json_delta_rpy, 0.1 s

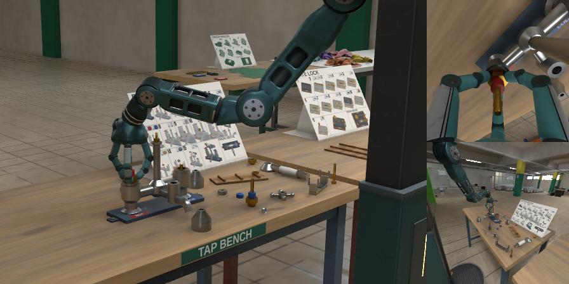R 518 291 972, 0 -1 -100, -97 -26 0, 28, tips 0 -24 150, 19 11 150, -19 11 150. Base. Camera -798 1283 1465, 69 -68 -24, -70 -71 1

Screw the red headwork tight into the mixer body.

{"arm": {"position": {"x": 0.0, "y": -0.3, "z": -0.5}, "rotation": {"roll": 0.6, "pitch": -0.1, "yaw": 1.1}, "grip": 0.30, "index": {"index_x": 1.0, "index_y": 1.4, "index_z": 0.5}, "middle": {"middle_x": -1.4, "middle_y": 1.1, "middle_z": 0.3}}}
